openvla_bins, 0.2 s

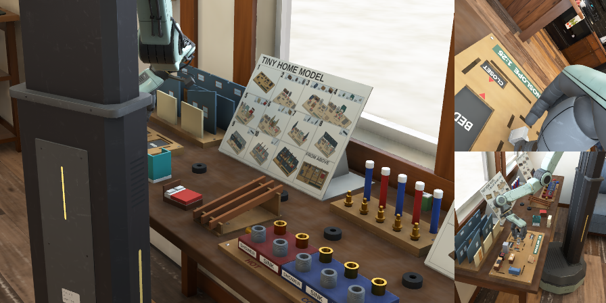R -272 -76 2093, -21 83 52, -82 14 -55, 13, tips 20 33 148, 21 79 150, 8 52 84, -13 48 77. Base. Camera 721, 2 -93 -36

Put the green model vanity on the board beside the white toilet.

128 119 124 128 128 128 31 128 128 128 128 129 128 128 127 130 128 128 128 128 128 128
